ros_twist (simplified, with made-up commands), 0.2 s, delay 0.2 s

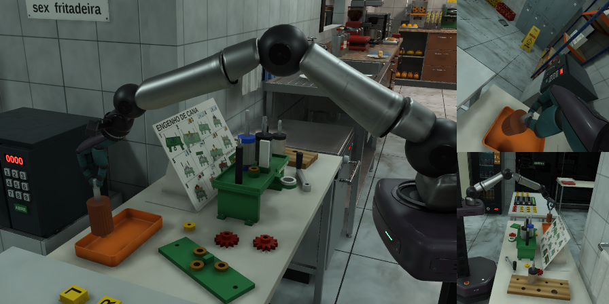R 796 -139 949, -1 0 -100, 94 -35 -1, 1, tips 16 35 124, 17 56 125, 6 45 63, -10 43 56, -22 42 51. Base. Camera 418 806 1380, 5 -94 -34, -100 -6 1

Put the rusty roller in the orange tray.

twist: {linear: {x: -0.003, y: 0.003, z: -0.080}, angular: {x: 0.00, y: 0.00, z: 0.00}}
gripper: {position: 0.000}
thumb: {thumb_x: 0.000, thumb_y: 0.000, thumb_z: 0.000}
index: {index_x: 0.000, index_y: 0.000, index_z: 0.000}
middle: {middle_x: 0.000, middle_y: 0.000, middle_z: 0.000}
ring: {ring_x: 0.000, ring_y: 0.000, ring_z: 0.000}
little: {little_x: 0.000, little_y: 0.000, little_z: 0.000}
cmd_vel: {linear: {x: 0.000, y: 0.000}, angular: {z: 0.00}}
